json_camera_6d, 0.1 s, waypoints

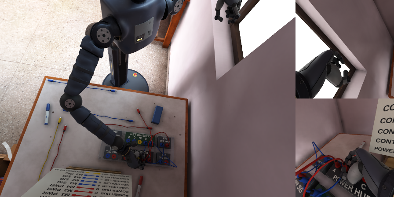R -20 368 933, 63 20 75, 11 93 -34, 3, tips 19 34 107, 19 58 108, 6 46 63, -10 43 56, -22 42 51. L 335 -327 676, 17 69 71, -62 -48 62, 12, tips 17 -28 106, 17 -66 108, 6 -43 74, -10 -40 66, -21 -39 60. Base. Camera 1044, 16 -35 -92
{"right": {"position": [-0.020, 0.368, 0.933], "rotation": [0.772, -0.298, -0.561, 0.113, 0.933, -0.341], "gripper": 0.003, "thumb": [0.019, 0.034, 0.107], "index": [0.019, 0.058, 0.108], "middle": [0.006, 0.046, 0.063], "ring": [-0.010, 0.043, 0.056], "little": [-0.022, 0.042, 0.051]}, "left": {"position": [0.335, -0.327, 0.676], "rotation": [-0.769, 0.543, -0.338, -0.616, -0.485, 0.621], "gripper": 0.012, "thumb": [0.017, -0.028, 0.106], "index": [0.017, -0.066, 0.108], "middle": [0.006, -0.043, 0.074], "ring": [-0.010, -0.040, 0.066], "little": [-0.021, -0.039, 0.060]}, "base": [0.000, 0.000, 0.000]}

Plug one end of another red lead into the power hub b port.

{"right": {"position": [-0.021, 0.369, 0.940], "rotation": [0.777, -0.292, -0.558, 0.112, 0.936, -0.334], "gripper": 0.000, "thumb": [0.020, 0.052, 0.096], "index": [0.022, 0.040, 0.096], "middle": [0.006, 0.046, 0.063], "ring": [-0.010, 0.043, 0.056], "little": [-0.022, 0.042, 0.051]}, "left": {"position": [0.335, -0.326, 0.676], "rotation": [-0.769, 0.543, -0.338, -0.616, -0.485, 0.621], "gripper": 0.012, "thumb": [0.017, -0.028, 0.106], "index": [0.017, -0.066, 0.108], "middle": [0.006, -0.043, 0.074], "ring": [-0.010, -0.040, 0.067], "little": [-0.021, -0.039, 0.060]}, "base": [0.000, 0.000, 0.000]}
